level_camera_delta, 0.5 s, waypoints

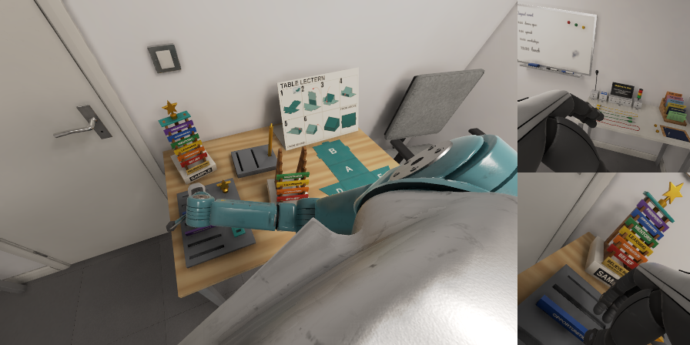R -207 616 361, -8 99 15, -32 -17 93, 20, tips 15 29 125, 21 64 125, 4 64 125. L -593 134 -140, -61 64 46, 63 4 77, 96, tips 15 12 123, 21 -106 124, 4 -106 125. Base. Head -42 51. Camera 1479, 0 77 63, 100 0 0

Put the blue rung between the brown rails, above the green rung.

R486510498496497496501t500500500i500500500m500500500 L500500500
